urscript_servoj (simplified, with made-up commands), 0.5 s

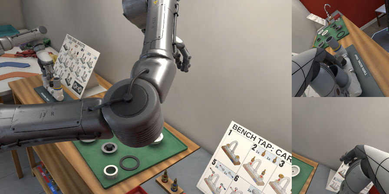R joints 88 54 -47 89 -111 95 -131, 668 -140 489, 0 0 -100, 100 0 0, 104, tips 9 -10 133, 25 112 135, 7 113 135, -11 113 131. L joints 12 71 3 50 103 -99 -102, 406 746 108, 1 -1 -100, -33 94 -1, 48, tips 13 -17 134, 25 -82 136, 6 -81 135, -11 -47 60. Torso joints 846. Base. Camera 239 -785 843, 42 75 -51, 88 -46 5
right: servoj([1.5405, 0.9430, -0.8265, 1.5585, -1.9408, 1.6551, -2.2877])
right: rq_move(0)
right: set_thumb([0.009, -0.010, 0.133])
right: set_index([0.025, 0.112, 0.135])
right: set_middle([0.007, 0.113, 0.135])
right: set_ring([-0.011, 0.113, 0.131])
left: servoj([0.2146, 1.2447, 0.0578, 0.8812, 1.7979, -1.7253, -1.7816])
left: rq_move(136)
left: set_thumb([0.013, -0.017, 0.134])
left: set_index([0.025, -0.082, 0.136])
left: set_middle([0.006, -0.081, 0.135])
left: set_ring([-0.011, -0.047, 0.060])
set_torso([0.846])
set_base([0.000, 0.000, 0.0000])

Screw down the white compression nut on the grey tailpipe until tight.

left: servoj([0.2175, 1.2449, 0.0562, 0.8785, 1.7970, -1.7298, -1.7867])
left: rq_move(108)
left: set_thumb([0.012, -0.010, 0.134])
left: set_index([0.026, -0.090, 0.136])
left: set_middle([0.006, -0.089, 0.136])
left: set_ring([-0.011, -0.046, 0.061])
set_base([0.000, 0.000, 0.0001])
